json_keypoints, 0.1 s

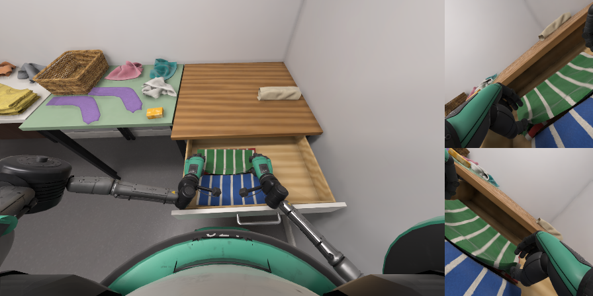R 427 -140 736, 45 6 -89, 88 10 46, 26, tips 15 26 124, 21 67 125, 4 67 125, -12 68 122, -28 70 109. L 427 93 737, 46 -4 -89, -89 6 -46, 27, tips 15 -26 124, 21 -68 125, 4 -68 125, -12 -68 122, -27 -70 109. Base. Head 0 52. Camera 103 0 1349, 57 0 -82, 0 -100 0
{"right": {"points": [372.7, -146.6, 842.7, 407.0, -142.2, 725.5, 447.6, -137.8, 746.6], "thumb": [14.8, 26.3, 124.4], "index": [20.9, 67.2, 125.5], "middle": [4.1, 67.4, 125.2], "ring": [-12.4, 68.1, 121.8], "little": [-28.0, 69.5, 109.3]}, "left": {"points": [371.6, 97.6, 843.4, 406.0, 94.7, 726.1, 447.3, 91.8, 747.5], "thumb": [15.4, -26.1, 124.1], "index": [20.7, -67.8, 125.1], "middle": [4.4, -67.5, 125.0], "ring": [-12.2, -67.9, 121.8], "little": [-27.4, -69.9, 108.9]}, "base": [0.0, 0.0, 0.000], "head": [-0.001, 0.899]}

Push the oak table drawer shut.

{"right": {"points": [370.7, -146.6, 843.6, 404.4, -142.2, 726.3, 445.2, -137.8, 747.2], "thumb": [14.7, 25.8, 124.5], "index": [21.4, 67.7, 124.8], "middle": [4.0, 68.0, 125.0], "ring": [-12.4, 68.3, 121.9], "little": [-27.9, 69.6, 109.3]}, "left": {"points": [370.1, 97.6, 843.8, 404.0, 94.6, 726.4, 445.3, 91.8, 747.6], "thumb": [15.3, -26.2, 123.9], "index": [20.5, -67.7, 125.2], "middle": [4.3, -68.0, 124.8], "ring": [-12.1, -68.0, 121.7], "little": [-27.3, -70.0, 108.8]}, "base": [-0.2, 0.0, 0.000]}
